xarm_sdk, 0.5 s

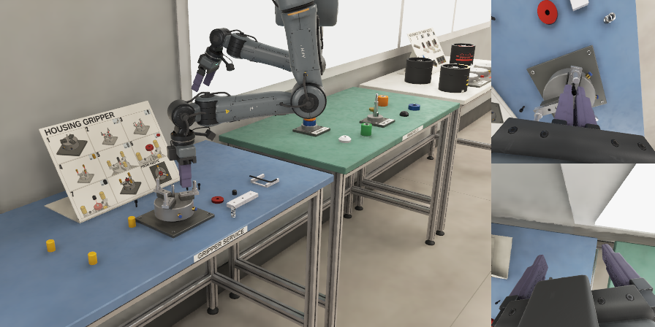R 427 -332 263, 43 -10 -90, -21 -98 0, 94. L 330 295 115, 0 0 -100, -49 87 1, 8. Base. Camera -79 1684 727, 15 -92 -36, -99 -16 -1
right.set_servo_cartesian([427.1, -332.0, 263.0, 179.9, -25.9, -12.3])
right.set_gripper_position(850)
left.set_servo_cartesian([329.6, 295.0, 115.1, 179.7, 0.0, -150.6])
left.set_gripper_position(75)
base.move(0.0, 0.0, 0.0)

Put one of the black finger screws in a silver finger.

right.set_servo_cartesian([427.3, -331.8, 263.0, 179.9, -25.9, -12.4])
left.set_servo_cartesian([329.6, 294.8, 102.7, 179.7, -0.1, -150.6])
left.set_gripper_position(3)
base.move(0.0, 0.1, 0.0)
